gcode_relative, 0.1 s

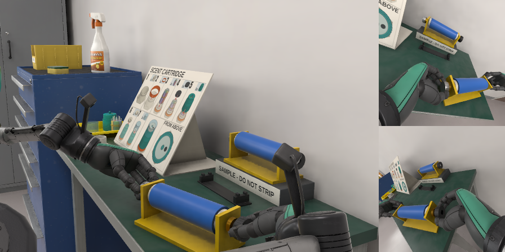R 462 -410 58, -4 90 -44, 100 1 -5, 30, tips 15 25 124, 23 68 125, 6 70 125, -10 43 56, -22 42 51. L 454 -157 58, -4 -87 -50, -98 -5 17, 24, tips 15 -26 124, 22 -64 126, 3 -64 125, -12 -58 122, -27 -60 109. Base. Camera 5 -769 342, 67 72 -20, 73 -68 0

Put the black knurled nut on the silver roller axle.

T1 G91 G1 X0.0 Y0.0 Z0.0 A-0.6 B7.0 C0.0 S15.0
T2 G91 G1 X0.0 Y0.0 Z0.0 A0.0 B0.0 C0.0 S8.7
